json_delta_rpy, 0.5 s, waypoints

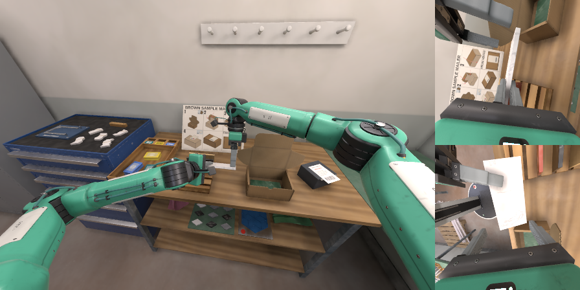R 619 21 201, -31 0 -95, 95 1 -31, 96. L 601 120 166, 80 -33 -50, -53 0 -85, 9. Base. Camera 144 15 593, 82 13 -56, 15 -99 0

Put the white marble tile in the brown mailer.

{"right": {"position": {"x": 1.3, "y": 27.1, "z": 0.6}, "rotation": {"roll": -0.1, "pitch": 1.9, "yaw": 0.0}}, "left": {"position": {"x": -12.3, "y": -30.5, "z": 9.1}, "rotation": {"roll": -0.2, "pitch": -11.5, "yaw": -0.3}, "grip": 0.00}}
